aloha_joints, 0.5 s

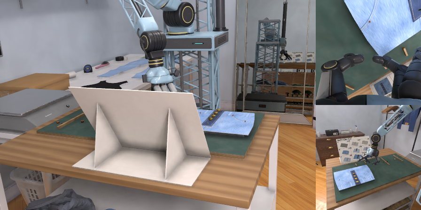R joints 21 56 45 107 -60 35 9, 708 170 81, 9 11 -99, 63 76 14, 21, tips 0 -23 158, 30 125 157, 0 21 160, -30 125 157. Torso joints 580. Base. Camera 1952 776 520, -86 -43 -29, -43 90 -7
[0.359, 0.976, 0.781, 1.868, -1.051, 0.615, 0.157, 0.14, 0.000, -0.023, 0.158, 0.030, 0.125, 0.157, 0.000, 0.021, 0.160, -0.030, 0.125, 0.157, 0.580, 0.000, 0.000, 0.000]

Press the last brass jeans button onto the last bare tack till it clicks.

[0.498, 0.931, 0.676, 1.853, -0.979, 0.559, 0.356, 0.14, 0.000, -0.023, 0.158, 0.030, 0.124, 0.157, 0.000, 0.021, 0.160, -0.030, 0.125, 0.157, 0.580, 0.000, 0.000, 0.000]
